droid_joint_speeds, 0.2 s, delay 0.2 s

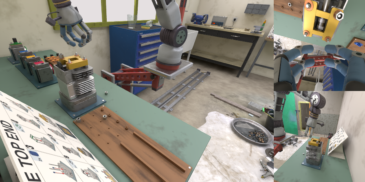R joints 106 32 82 -3 82 58, 128 -525 276, 3 28 -96, -96 -27 -11, 23, tips 19 -19 131, 18 19 130, -18 20 131, -18 -19 131. Torso joints 395. Camera 717 -840 445, -53 66 -53, 75 66 7

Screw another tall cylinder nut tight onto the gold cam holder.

[0.05, -0.20, 0.80, 0.13, -0.76, -1.75, 0.82, 0.000, 0.000, 0.000, 0.000, 0.000, 0.000, 0.000, 0.000, 0.000, 0.000, 0.000, 0.000, 0.000]
